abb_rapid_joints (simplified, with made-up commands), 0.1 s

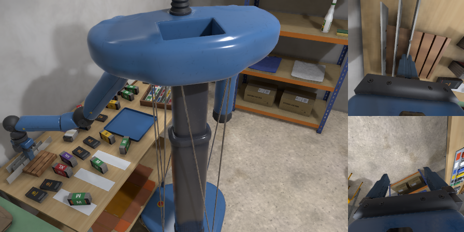R joints 20 -6 136 0 -111 34, 396 -331 142, 30 -11 -95, 78 60 18, 94. L joints 87 34 63 0 -97 64, 115 769 43, 0 0 -100, -50 -87 0, 2. Torso joints 681. Base. Camera -924 184 1040, 76 -12 -63, -18 -98 -3
T_ROB_R: MoveAbsJ [20.1,-6.5,135.9,0.1,-110.7,33.5], v10, fine, tool0;
T_ROB_R: g_MoveTo 94.0;
T_ROB_L: MoveAbsJ [86.5,34.2,62.7,0.2,-96.8,63.7], v10, fine, tool0;
T_ROB_L: g_MoveTo 1.9;
Set_torso [680.6];
Set_base [0.0,0.0,0.0];

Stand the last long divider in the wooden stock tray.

T_ROB_R: MoveAbsJ [20.2,-6.5,135.9,0.2,-110.7,33.5], v10, fine, tool0;
T_ROB_L: MoveAbsJ [86.0,33.6,68.3,0.2,-101.8,64.0], v300, fine, tool0;
T_ROB_L: g_MoveTo 0.0;
Set_base [0.0,0.2,0.0];
